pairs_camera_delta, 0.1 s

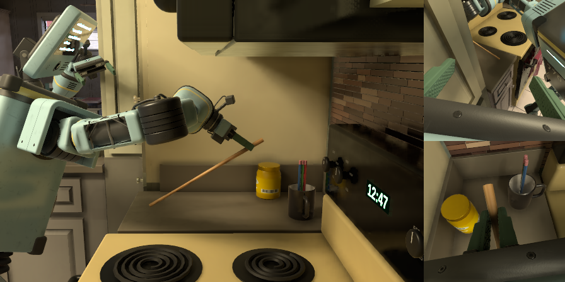R 114 15 1196, 82 55 18, 12 13 -98, 13. L -428 -242 1464, 54 51 -67, -84 38 -39, 110. Camera 459, 0 -98 -20

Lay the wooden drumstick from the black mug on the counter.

R: position x=+6 y=+50 z=+7 rotation rx=+0.5 ry=+0.4 rz=+8.3 grip=-12 | L: position x=+0 y=+0 z=+0
